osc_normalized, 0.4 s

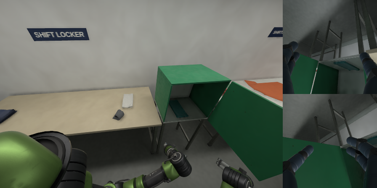R 509 -392 925, 69 -6 -72, 21 97 12, 68, tips 0 -43 146, 12 42 147, -12 42 147. L 478 -73 933, 53 -28 -80, 35 93 -9, 126, tips 0 72 145, 12 -71 146, -12 -71 146. Base. Head 22 36. Camera 114 31 1644, 75 30 -59, 37 -93 0

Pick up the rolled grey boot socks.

[0.019, 0.058, 0.024, -0.043, -0.014, 0.027, -0.08, 0.000, 0.000, 0.000, 0.000, 0.000, 0.000, 0.000, 0.000, 0.000, -0.054, -0.060, -0.003, 0.105, 0.008, -0.091, -0.99, 0.000, 0.000, 0.000, 0.000, 0.000, 0.000, 0.000, 0.000, 0.000, 0.000, 0.000, 0.000, 0.000, 0.000]
